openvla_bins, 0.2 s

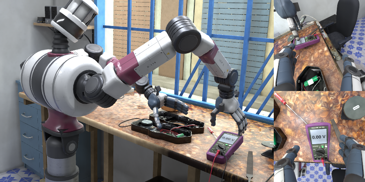R 384 149 1461, 14 89 43, 79 16 -60, 112, tips 0 -66 145, 23 64 147, 0 64 147, -23 64 146. L 158 117 1546, 57 63 -52, -82 47 -33, 126, tips 0 76 145, 23 -74 147, 0 -74 147, -23 -74 147. Camera 1591, 2 -97 -23

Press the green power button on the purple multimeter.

126 114 122 128 128 128 227 128 128 128 128 128 128 128 128 128 128 128 128 128 128 128 128 128 128 255 128 128 128 128 128 128 128 128 128 128 128 128
